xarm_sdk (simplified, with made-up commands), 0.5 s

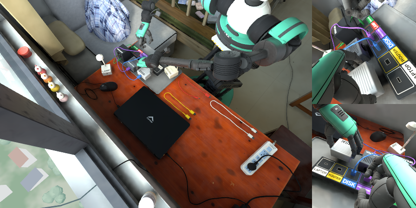R 463 -291 108, -10 36 -93, 96 27 0, 14, tips 17 27 106, 17 68 108, 6 43 74, -10 40 66, -22 39 59. L 540 -159 60, 2 1 -100, -27 96 1, 69, tips 15 -10 124, 21 -93 125, 4 -94 125, -13 -94 121, -28 -89 109. Base. Camera 758 409 878, -17 -37 -91, -88 48 -3
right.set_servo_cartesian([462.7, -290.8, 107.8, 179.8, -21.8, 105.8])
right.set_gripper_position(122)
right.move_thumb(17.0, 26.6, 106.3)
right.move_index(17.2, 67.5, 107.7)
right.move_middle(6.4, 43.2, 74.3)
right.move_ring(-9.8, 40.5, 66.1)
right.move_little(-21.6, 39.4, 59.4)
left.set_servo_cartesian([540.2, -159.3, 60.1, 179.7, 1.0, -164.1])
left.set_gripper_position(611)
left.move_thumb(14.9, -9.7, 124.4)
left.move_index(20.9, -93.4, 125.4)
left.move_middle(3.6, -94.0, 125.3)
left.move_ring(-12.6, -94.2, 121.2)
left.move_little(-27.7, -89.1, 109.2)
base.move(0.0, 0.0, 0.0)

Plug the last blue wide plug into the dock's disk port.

right.set_servo_cartesian([462.6, -290.9, 107.8, 179.8, -21.8, 105.9])
right.set_gripper_position(120)
right.move_thumb(16.9, 26.4, 106.3)
right.move_index(17.2, 67.5, 107.9)
right.move_middle(6.3, 43.2, 74.2)
right.move_ring(-9.8, 40.5, 66.2)
right.move_little(-21.4, 39.4, 59.1)
left.set_servo_cartesian([539.1, -159.5, 38.7, 179.8, 1.1, -164.1])
left.set_gripper_position(477)
left.move_thumb(20.1, -68.6, 100.4)
left.move_index(20.3, -55.9, 121.3)
left.move_middle(3.3, -74.0, 122.4)
left.move_ring(-12.3, -85.2, 121.6)
left.move_little(-27.7, -88.9, 109.3)
base.move(-0.1, 0.1, 0.0)
